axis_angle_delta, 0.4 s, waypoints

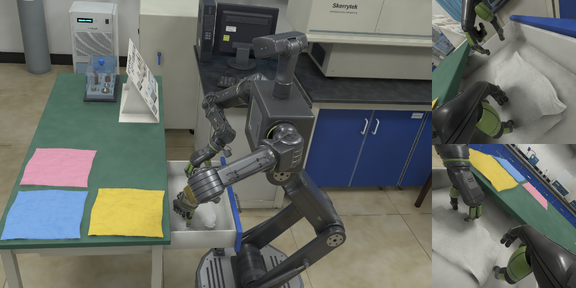R 273 -106 774, -1 0 -100, 99 13 -1, 50, tips 15 14 124, 24 80 125, 6 80 126, -10 40 66, -21 39 60. L 331 65 695, 0 0 -100, -8 100 0, 40, tips 15 -18 124, 23 -74 125, 6 -73 125, -10 -40 66, -21 -39 59. Base. Camera 494 1369 1918, -16 -82 -55, -99 13 9

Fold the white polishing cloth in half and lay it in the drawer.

right position: 0.0 0.0 0.0; gripper: 5.0; thumb: 0.0 0.0 0.0; index: 0.0 0.0 0.0; middle: 0.0 0.0 0.0; ring: 0.0 0.0 -0.1; little: 0.0 0.0 0.0
left position: 0.0 -0.5 -0.3; rotation: -0.23 0.79 0.56 0.1; gripper: 2.7; thumb: 0.1 -0.6 0.0; index: 0.0 0.8 0.0; middle: 0.0 0.8 0.0; ring: 0.0 0.0 0.0; little: 0.0 0.0 0.0
